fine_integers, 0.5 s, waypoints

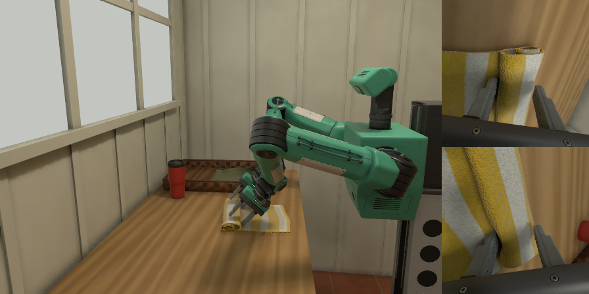R 579 -89 39, 67 3 -74, 74 4 67, 48. L 558 76 36, 66 3 -75, 75 4 66, 48. Base. Camera 400 1331 585, 17 -96 -21, -99 -17 -1
57937,-8914,3916,17522,18449,7108,4806,55769,7612,3619,17610,18463,6950,4794,0,0,0

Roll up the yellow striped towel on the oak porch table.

54656,-9051,4682,18297,19276,6064,4806,52506,7423,4477,18473,19320,5915,4813,-1,1,-1
